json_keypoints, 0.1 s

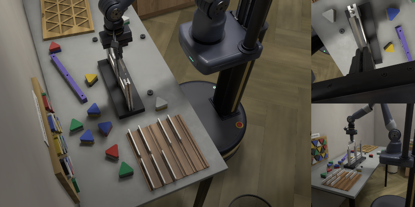R 492 67 281, 0 1 -100, 100 -1 0, 4. Base. Camera 676 913 1167, -21 -53 -82, -93 38 -1
{"arm": {"points": [492.6, 66.4, 401.3, 480.4, 67.2, 281.3, 504.1, 66.9, 281.3]}, "base": [0.0, 0.0, 0.000]}

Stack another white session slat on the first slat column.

{"arm": {"points": [492.6, 65.1, 372.7, 482.3, 65.9, 252.7, 502.3, 65.7, 252.7]}}
